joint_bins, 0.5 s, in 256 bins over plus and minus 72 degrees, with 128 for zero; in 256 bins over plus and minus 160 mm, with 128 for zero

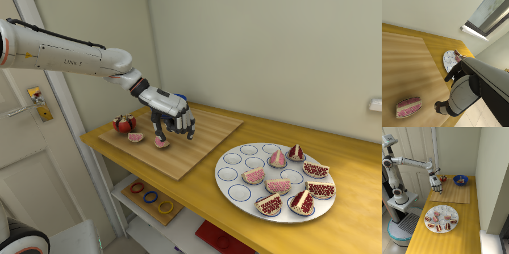R joints -37 -4 115 -61 73 67, 515 190 94, 1 -1 -100, 84 -54 2, 47, tips 21 19 177, 21 114 178, 9 62 105, -14 57 93, -30 55 85. Torso joints 333. Base. Camera 282 -365 452, 41 77 -48, 86 -51 -9

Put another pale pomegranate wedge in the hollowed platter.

102 140 115 121 151 141 89 128 128 128 128 128 128 128 128 128 128 128 128 128 128 128 128 128 128 128
